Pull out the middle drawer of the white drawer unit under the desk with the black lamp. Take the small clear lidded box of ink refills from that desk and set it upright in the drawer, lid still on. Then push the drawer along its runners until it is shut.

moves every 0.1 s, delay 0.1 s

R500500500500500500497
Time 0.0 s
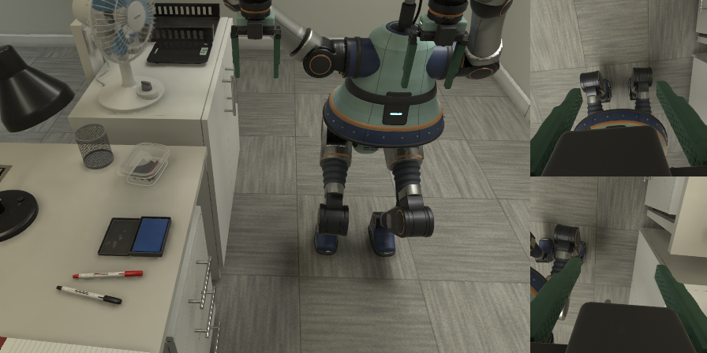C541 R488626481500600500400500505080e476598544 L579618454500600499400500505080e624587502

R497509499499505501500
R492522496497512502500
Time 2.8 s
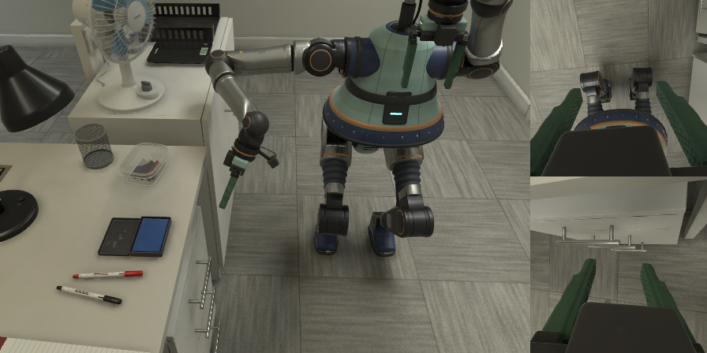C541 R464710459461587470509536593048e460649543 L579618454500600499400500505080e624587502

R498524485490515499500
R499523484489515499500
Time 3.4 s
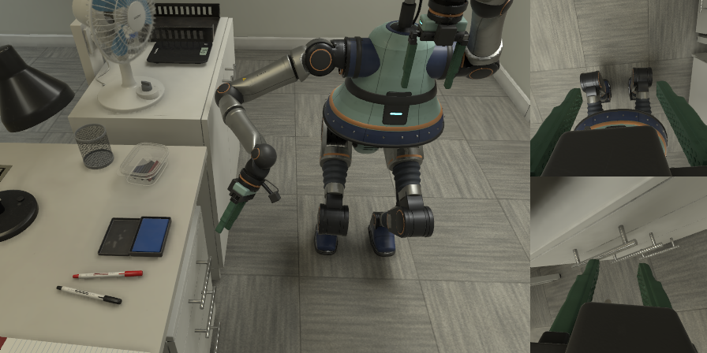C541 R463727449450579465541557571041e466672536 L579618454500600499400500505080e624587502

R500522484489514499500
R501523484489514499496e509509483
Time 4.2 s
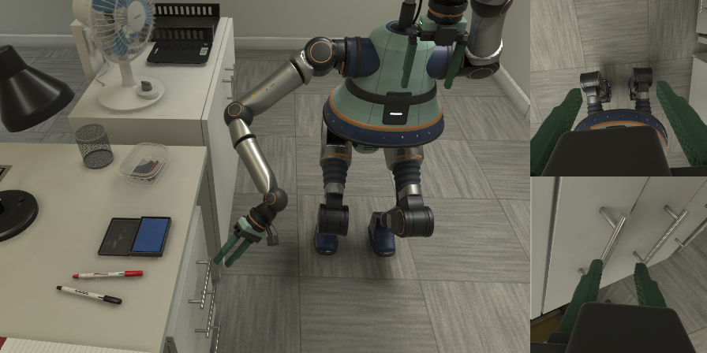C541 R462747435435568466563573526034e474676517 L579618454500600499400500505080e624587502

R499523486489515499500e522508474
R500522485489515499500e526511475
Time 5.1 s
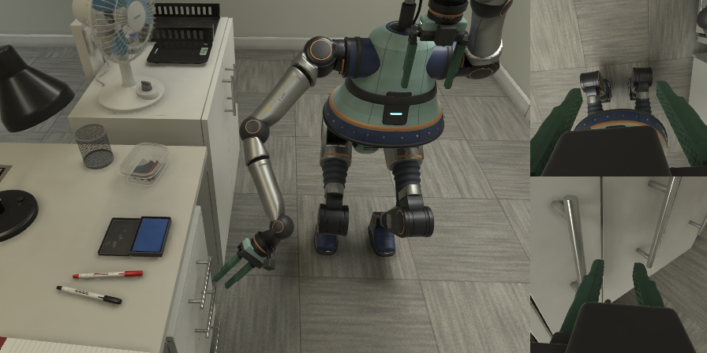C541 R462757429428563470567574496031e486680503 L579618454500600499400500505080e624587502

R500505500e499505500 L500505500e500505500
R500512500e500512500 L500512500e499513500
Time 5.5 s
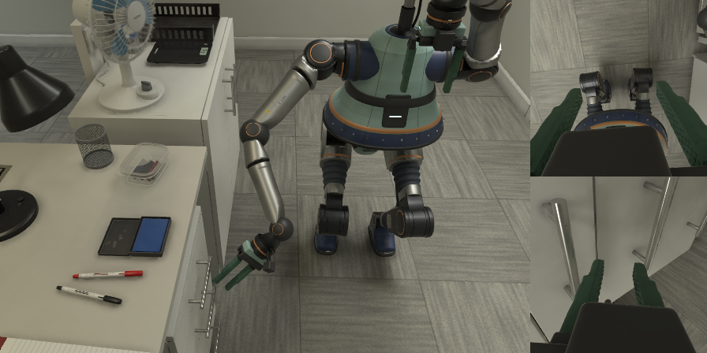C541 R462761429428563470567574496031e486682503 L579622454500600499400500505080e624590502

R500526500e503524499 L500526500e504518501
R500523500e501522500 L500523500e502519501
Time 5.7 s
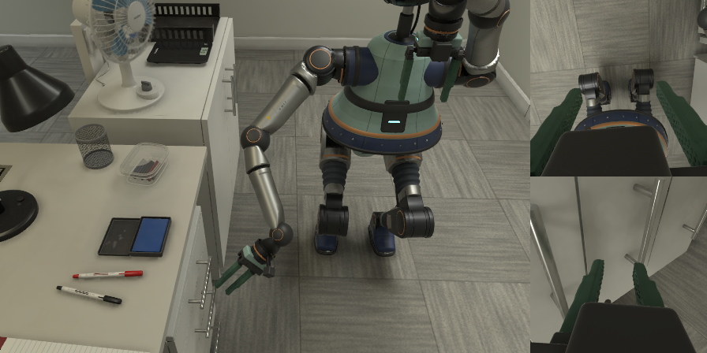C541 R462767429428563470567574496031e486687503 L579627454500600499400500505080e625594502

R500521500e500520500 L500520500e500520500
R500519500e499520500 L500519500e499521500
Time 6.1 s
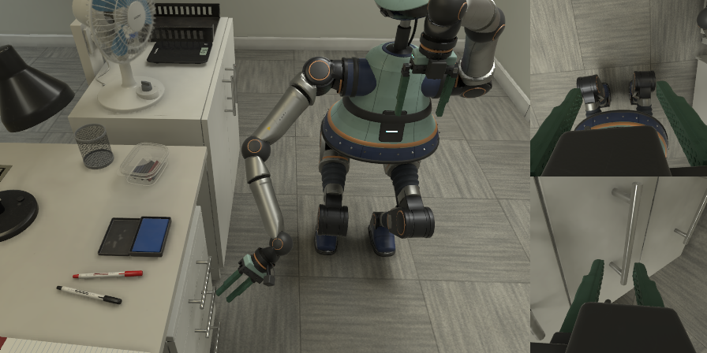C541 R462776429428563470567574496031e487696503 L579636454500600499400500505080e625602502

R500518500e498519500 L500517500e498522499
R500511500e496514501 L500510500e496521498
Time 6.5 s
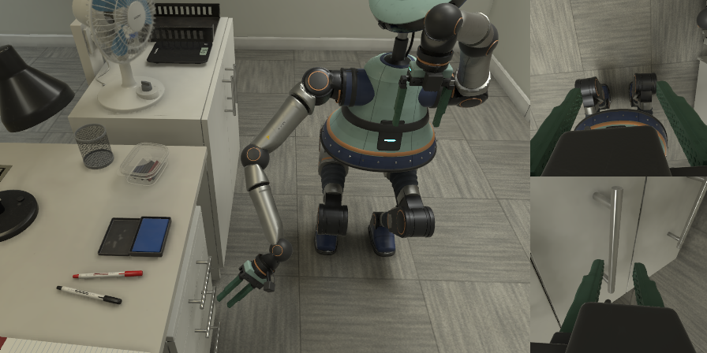C541 R462782429428563470567574496031e486704503 L579642454500600499400500505080e624612502

hold
hold
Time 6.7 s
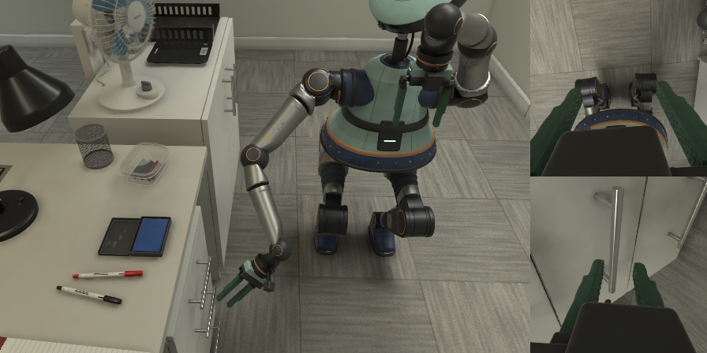C541 R461782429428563470567574496031e486704503 L579642454500600499400500505080e624612501

hold
R486509498500499500500e502499497
R473518496e506499493
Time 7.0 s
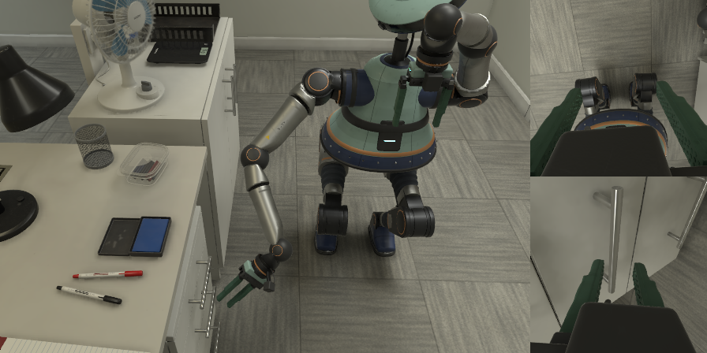C541 R462782429428563470567574496031e486704503 L579642454500600499400500505080e624612501

R472519495e510500490
R481515494e513503490
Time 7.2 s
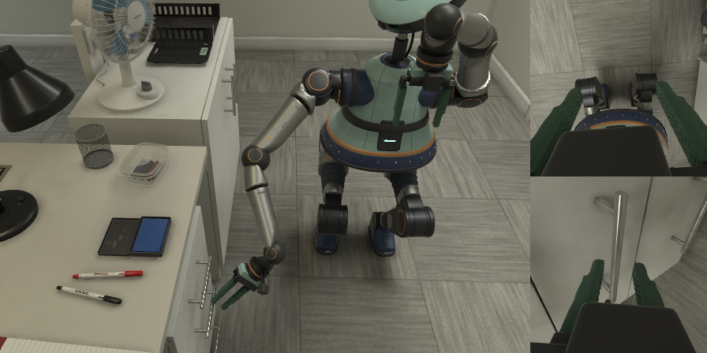C541 R456786428428563470567574497031e487704502 L579642454500600499400500505080e624612502

R489509495
hold
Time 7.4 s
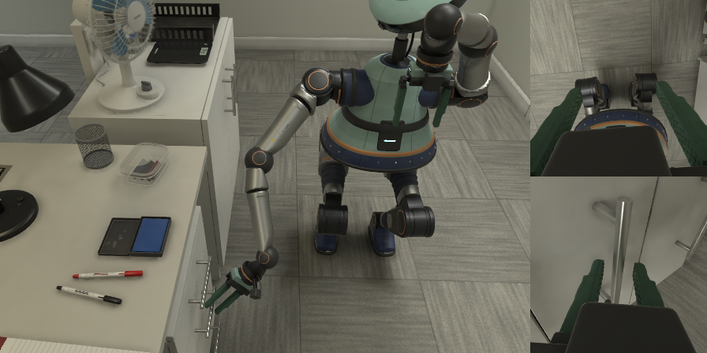C541 R451789427428563469567574497031e490705499 L579642454500600499400500505080e624612502

hold
R500500500500500500469
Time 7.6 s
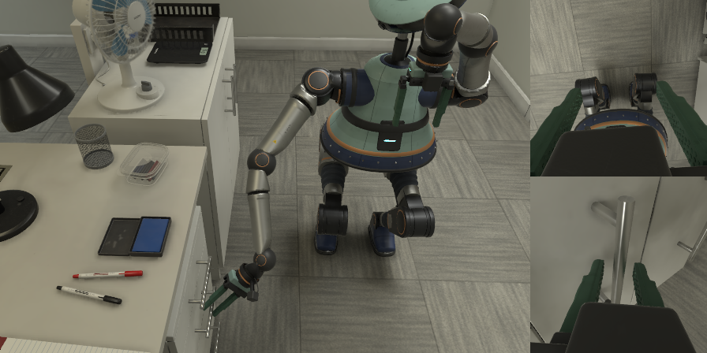C541 R450790426429563469567574497031e491705499 L579642454500600499400500505080e624612502

hold
hold
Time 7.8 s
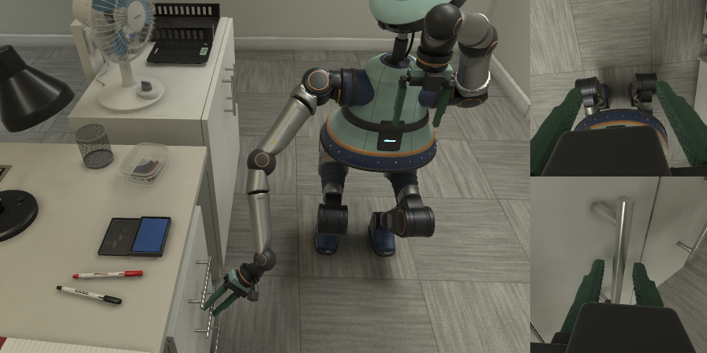C541 R450790426429563469567574497030e491705499 L579642454500600499400500505080e624612502

R501500500
hold
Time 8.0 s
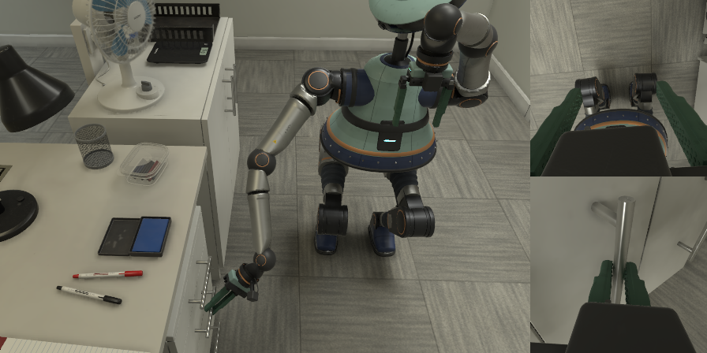C541 R450790426429563469567574497012e491705499 L579642454500600499400500505080e624612502

hold
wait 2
R510500500
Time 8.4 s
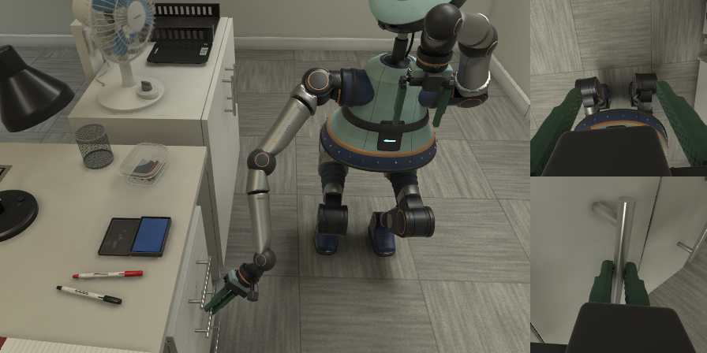C541 R450790426429563469567574497012e491705499 L579642454500600499400500505080e624612502

R520500500e503495494
R534500500e507492489
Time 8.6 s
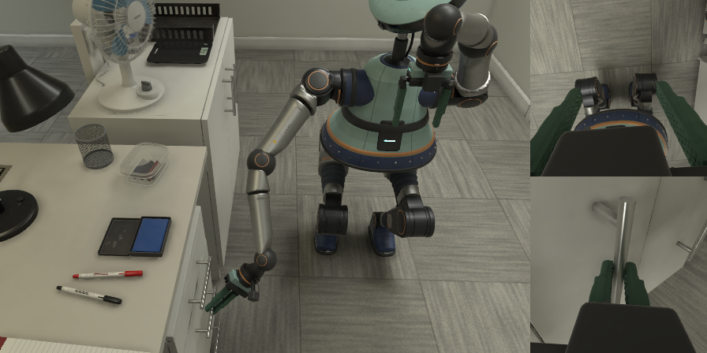C541 R451790426429563469567575497012e491705499 L579642454500600499400500505080e624612502

R547500500e511494487
R552500500e514495486
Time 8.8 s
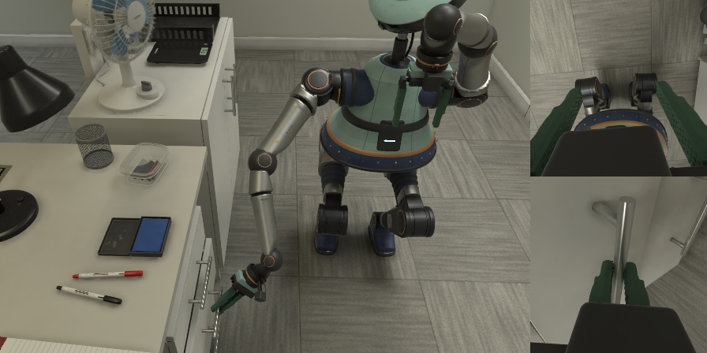C541 R458790426428562469566575497012e492704497 L579642454500600500400500505080e624612502

R547500500e515497487
R543500500
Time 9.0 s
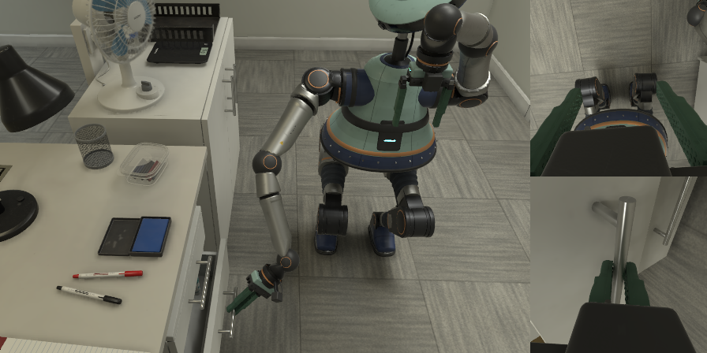C541 R467790426428563469567575497012e495703494 L579642454500600499400500505080e624612502

R544500500
R546500500500500500500
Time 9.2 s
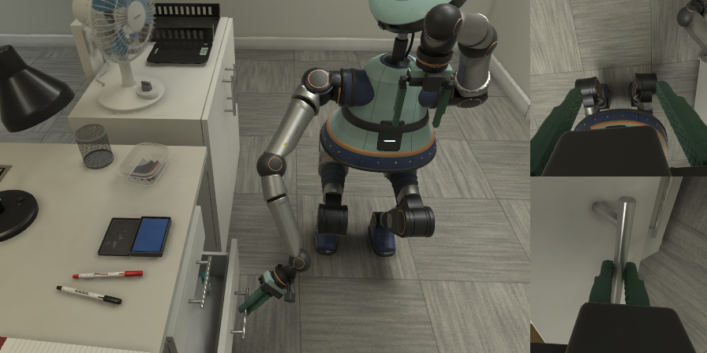C541 R476790425428563469566575497012e498703491 L579642454500600499400500505080e624612502

R547500500e526501487
R547500499
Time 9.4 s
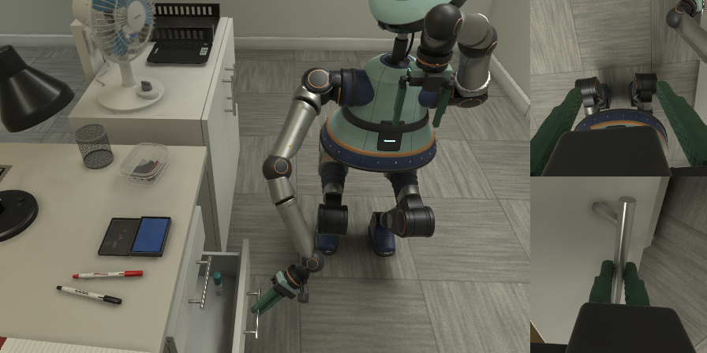C541 R488790425428562469566575497012e502704489 L579642454500600499400500505080e624612502

R546500499
R546500499
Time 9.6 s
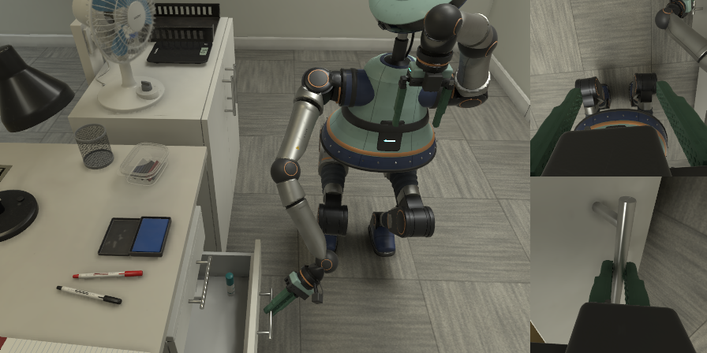C541 R497790424428562469566575497012e508704486 L579642454500600499400500505080e624612502

R545500499
R539500499
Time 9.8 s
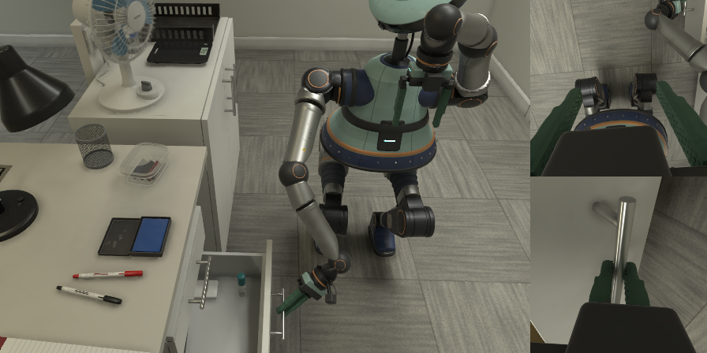C541 R506790424428562469566575497012e514705485 L579642454500600499400500505080e624612502

R529500499
R515500499
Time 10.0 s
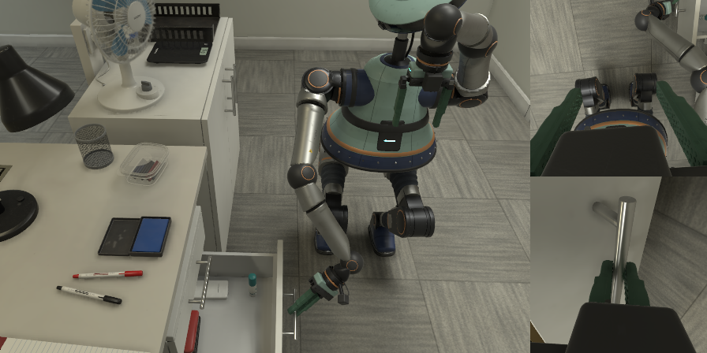C541 R514790424428562469566575497012e520706484 L579642454500600499400500505080e624612502

R506500499
hold
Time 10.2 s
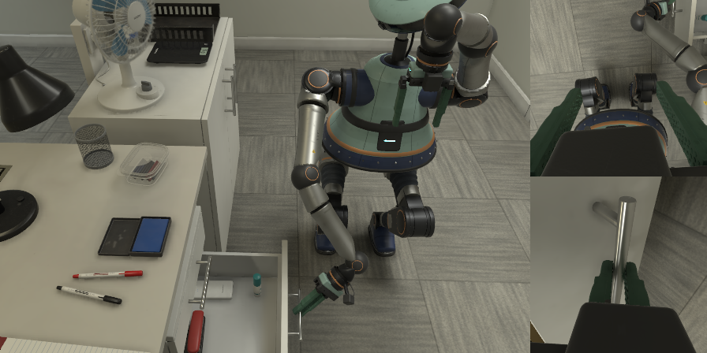C541 R516790424428562469566575497012e523707484 L579642454500600499400500505080e624612502

hold
R501500499499500499520
hold
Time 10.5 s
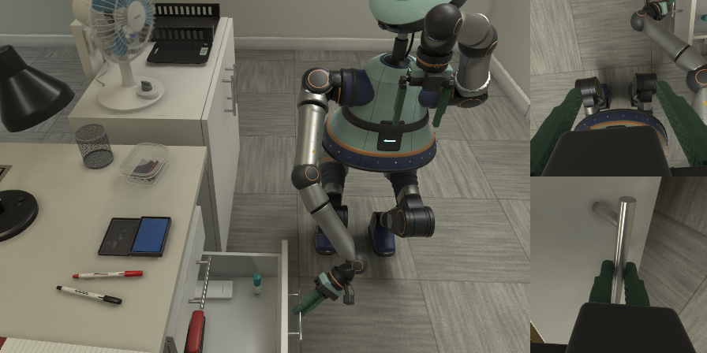C541 R516790424428562469566575497012e523707484 L579642454500600499400500505080e624612502

hold
R499500500500500500500
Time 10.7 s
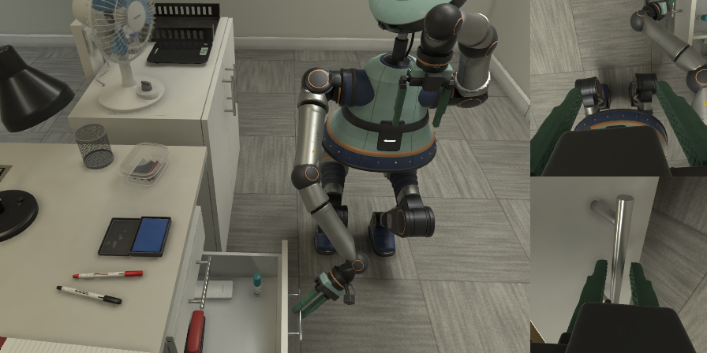C541 R517790423429563469567574497024e523707484 L579642454500600499400500505080e624612502

hold
hold
R505494503
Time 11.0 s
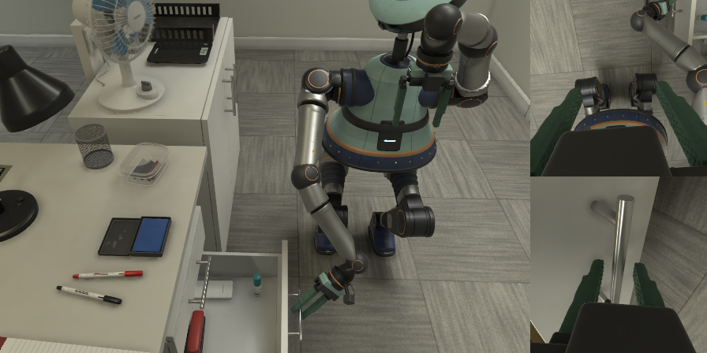C541 R517790423429563469567574497032e523707484 L579642454500600499400500505080e624612502

R516483508
R518471512501501498500
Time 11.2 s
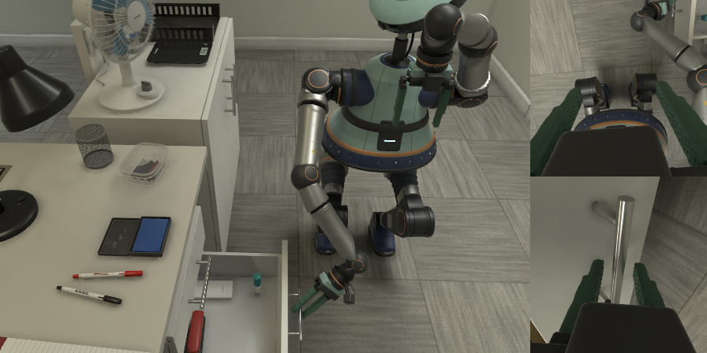C541 R517789424429563469567574497032e522706484 L579642454500600499400500505080e624612502

R508462514501502497500
R497455513501502495500
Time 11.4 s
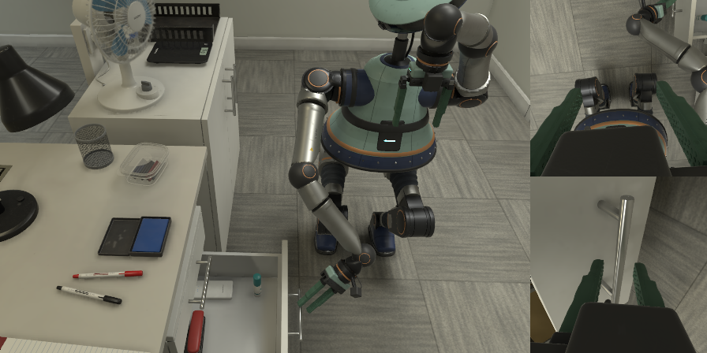C541 R521785425429563469567574497032e520703482 L579642454500600499400500505080e624612501

R493451512502503494500
R489451512502503494500
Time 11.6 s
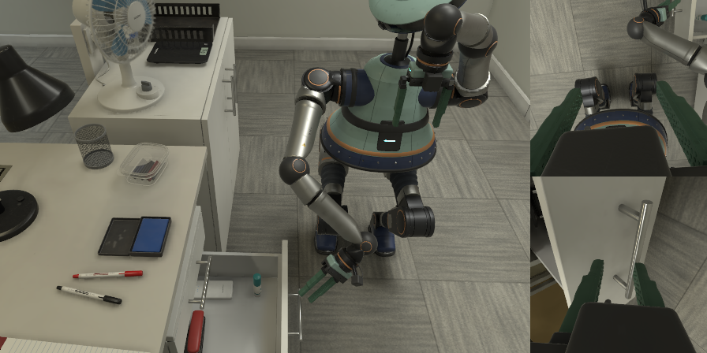C541 R522774429431566470570571496032e512697482 L579642454500600499400500505080e624612501

R487451513502503494500
R484453514502504494500
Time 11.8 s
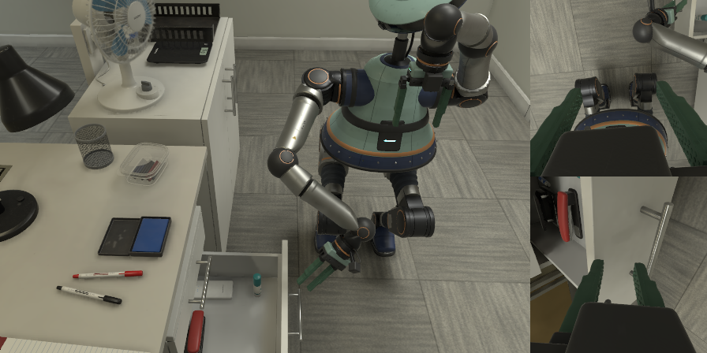C541 R520763431434570472574568496032e504691482 L579642454500600500400500505080e624612501

R481454513502504494500
R478455513503504494500
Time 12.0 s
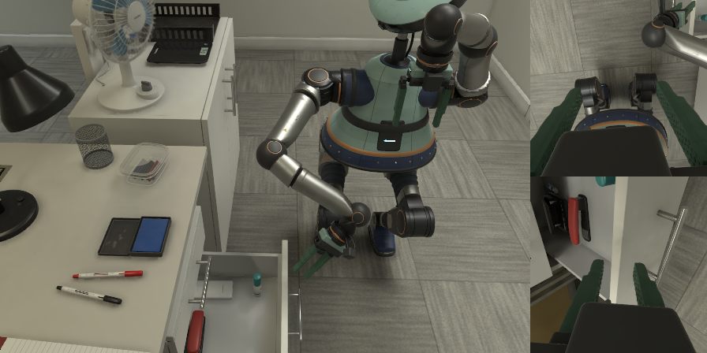C541 R517752434437573474577564494032e496685485 L579642454500600500400500505080e624612501

R475456514503504494500
R473459514502504494500
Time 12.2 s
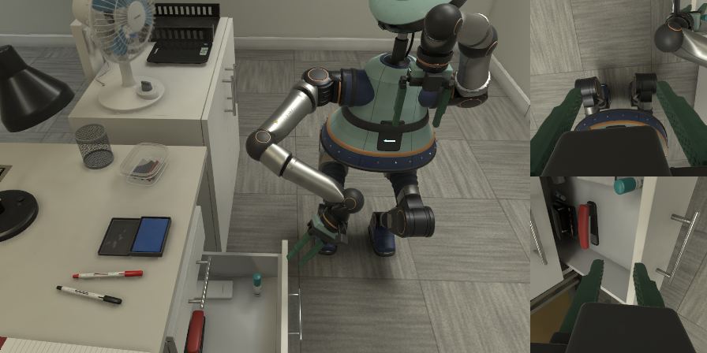C541 R513745436439576476579561493032e489680488 L579642454500600500400500505080e624612501

R471461514502503494500
R470460514503503494500
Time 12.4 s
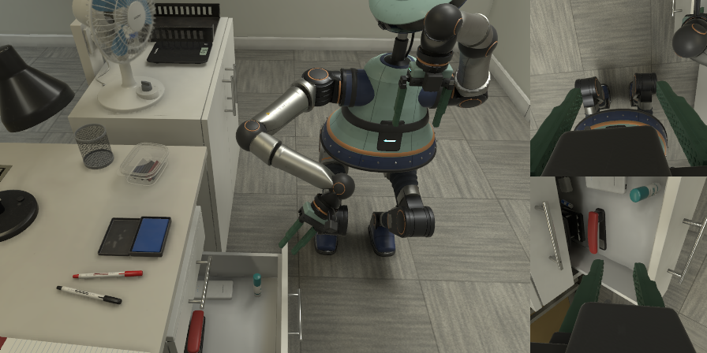C541 R508736439442579479581558492032e483675493 L579642454500600499400500505080e624612501

R470460514503504495500
R470460513502504495500e480482526
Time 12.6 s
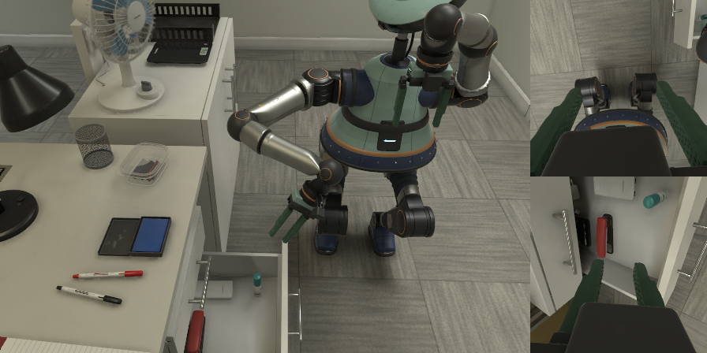C541 R501727443446582481584554491032e477671500 L579642454500600500400500505080e624612501

R471461514502504494500e482482527
R471461514502503494500
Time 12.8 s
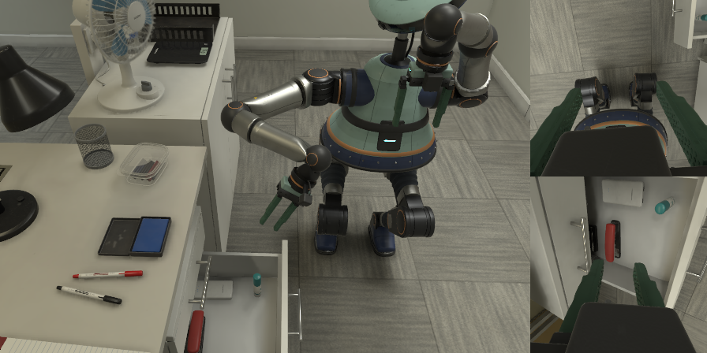C541 R493716446449585485586550489032e472667505 L579642454500600500400500505080e624612502

R470461513503503494500
R470460513502504495500
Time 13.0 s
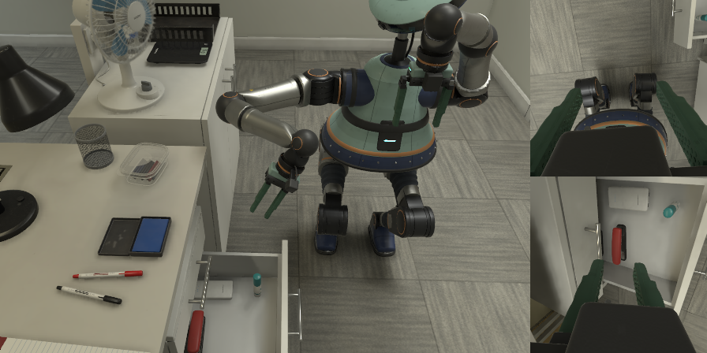C541 R487708450453587487588546488032e469664512 L579642454500600499400500505080e624612501

R470460513502504495500e493486518
R470460513502503494500e494480520
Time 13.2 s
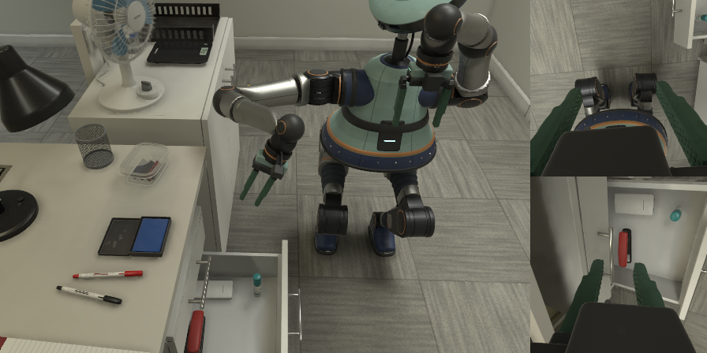C541 R482701452456589489589543487032e467662516 L579642454500600499400500505080e624612501

R470460513502503494500e496474521
R469463514502504494500e498474520
